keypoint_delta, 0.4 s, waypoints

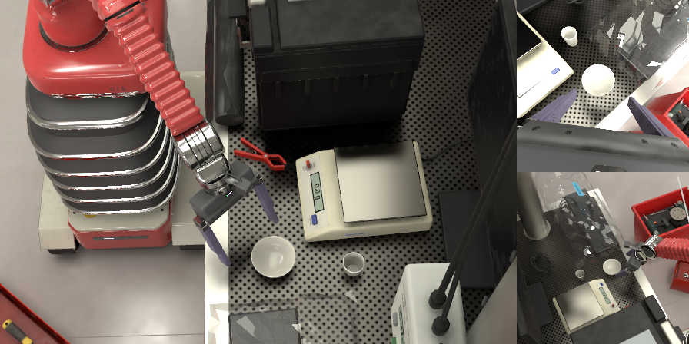R -80 1625 666, 30 90 -31, -73 1 -68, 122. Camera 1696, -3 89 45, 100 4 0

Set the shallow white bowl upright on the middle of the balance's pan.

R528475472496497532542497493
